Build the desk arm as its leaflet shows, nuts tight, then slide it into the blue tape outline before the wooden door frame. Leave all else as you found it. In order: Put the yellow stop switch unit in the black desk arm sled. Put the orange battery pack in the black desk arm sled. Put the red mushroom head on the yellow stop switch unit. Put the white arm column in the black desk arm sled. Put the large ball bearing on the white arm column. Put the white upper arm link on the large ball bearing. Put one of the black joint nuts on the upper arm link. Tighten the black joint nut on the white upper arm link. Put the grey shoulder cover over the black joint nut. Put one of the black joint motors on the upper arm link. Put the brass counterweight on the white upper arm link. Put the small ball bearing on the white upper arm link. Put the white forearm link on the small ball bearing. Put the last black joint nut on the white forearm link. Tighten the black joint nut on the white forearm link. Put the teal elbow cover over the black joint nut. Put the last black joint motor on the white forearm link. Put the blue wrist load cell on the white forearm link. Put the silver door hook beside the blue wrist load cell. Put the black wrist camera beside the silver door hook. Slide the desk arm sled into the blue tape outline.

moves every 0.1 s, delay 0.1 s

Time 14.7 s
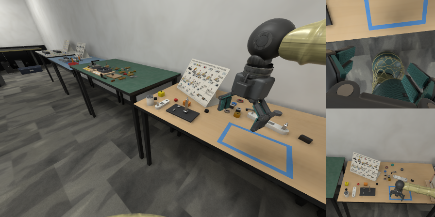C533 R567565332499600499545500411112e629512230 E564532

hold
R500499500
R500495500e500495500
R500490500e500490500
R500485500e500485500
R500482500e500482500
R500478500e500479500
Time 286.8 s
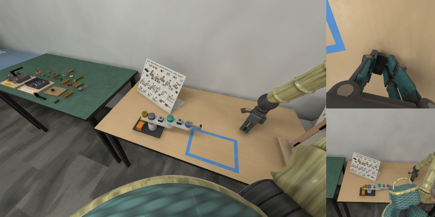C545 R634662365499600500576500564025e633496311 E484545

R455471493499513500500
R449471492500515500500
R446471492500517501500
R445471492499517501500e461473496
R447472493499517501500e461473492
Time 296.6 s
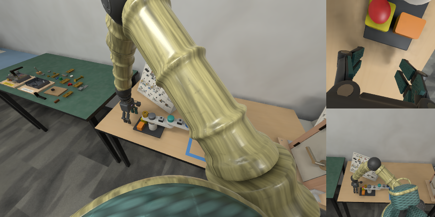C545 R447663387500600500466500406084e486505331 E484545

R501517499500501501500
R501521499
R505518498
R508512497
R510504496
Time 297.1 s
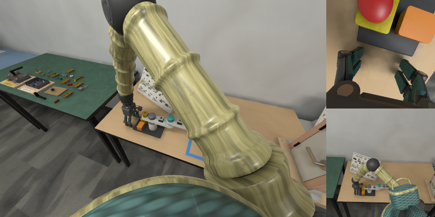C545 R449672386500600500465500406084e485510335 E484545

R512501495
R515500494
R522500491
R530500489e515491504
R535500487e519489505
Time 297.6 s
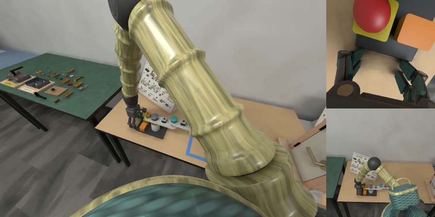C545 R458672383499600500465500406084e490507336 E484545

R538500485
R538500485
R539500485
R539500485
R539500485
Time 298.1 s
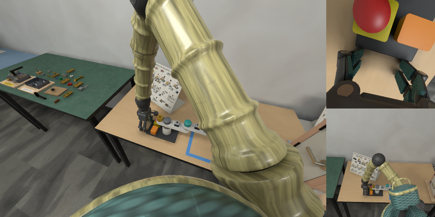C545 R478672375499600500466500406084e500501338 E484545

R539500485
R539500485
R539500485
R538500484
R538501484
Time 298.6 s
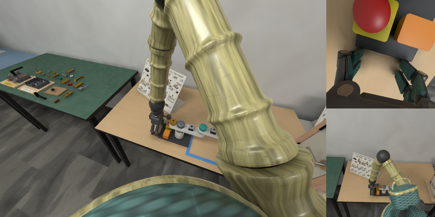C545 R497672368499600500466500406084e512497341 E484545

R539501485
R539501485
R539501485
R538501485
R538501485
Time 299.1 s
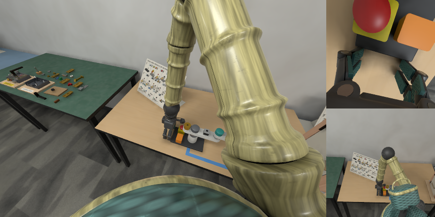C545 R517672361499600500466500406084e524495344 E484545

R538501485
R539501484
R539501485
R538501485
R536501485
